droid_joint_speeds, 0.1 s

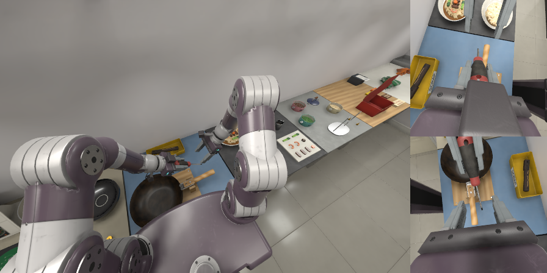R joints 20 8 34 116 50 48 25, 338 -155 285, 2 61 -80, 100 2 5, 60. L joints -19 3 46 111 93 41 -156, 332 -57 279, 5 -71 -71, -100 -3 -4, 33. Torso joints 884. Base. Camera 10 -32 893, 56 -25 -79, -41 -91 0

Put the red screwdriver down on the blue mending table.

[-0.24, -0.02, -0.04, -0.02, 0.05, 0.02, 0.05, 0.36, 0.01, -0.08, 0.19, 0.02, 0.46, 0.04, -0.05, 0.75, 0.000, 0.000, 0.000, 0.00]
